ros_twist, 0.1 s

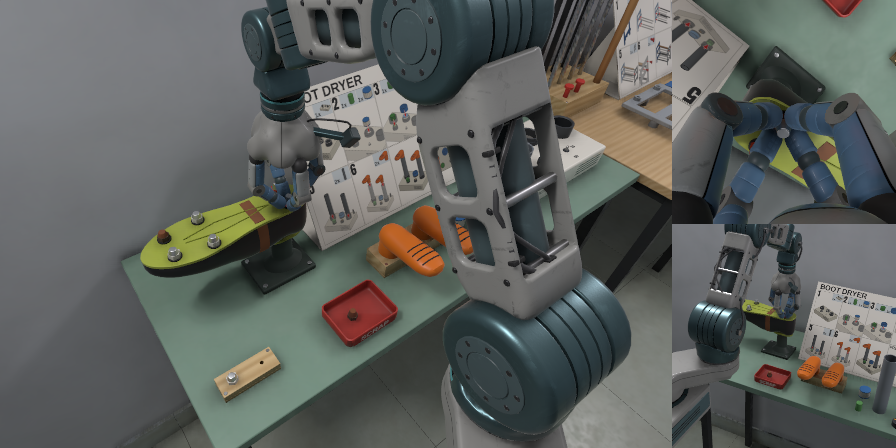R 605 -120 184, 1 0 -100, 11 99 0, 11, tips 0 -15 157, 14 0 156, 0 15 156, -16 0 157. Base. Camera 123 151 677, 56 -43 -71, -59 -81 2

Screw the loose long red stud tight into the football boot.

twist: {linear: {x: 0.002, y: -0.004, z: 0.000}, angular: {x: -0.01, y: 0.00, z: -2.06}}
gripper: {position: 0.000}
thumb: {thumb_x: 0.000, thumb_y: 0.000, thumb_z: 0.000}
index: {index_x: 0.000, index_y: 0.000, index_z: 0.000}
middle: {middle_x: 0.000, middle_y: 0.000, middle_z: 0.000}
ring: {ring_x: 0.000, ring_y: 0.000, ring_z: 0.000}
cmd_vel: {linear: {x: 0.000, y: 0.000}, angular: {z: 0.00}}
